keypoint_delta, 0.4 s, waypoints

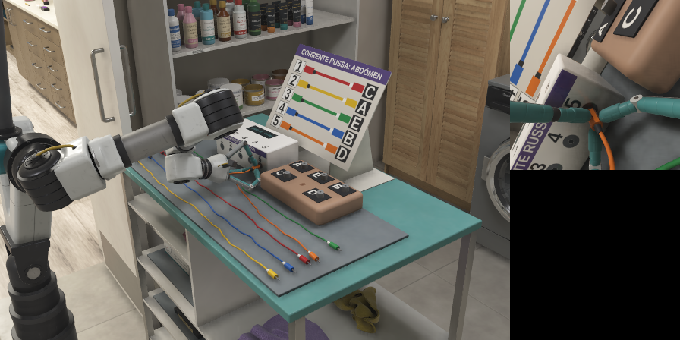R -13 792 1620, 77 29 57, -24 96 -18, 12, tips 0 -12 167, 10 6 167, -11 7 167. Base. Camera 832, -2 44 90, 100 4 0

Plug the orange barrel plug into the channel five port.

R498500502501510494507488499t500512493i486492492m514492492 B500500500
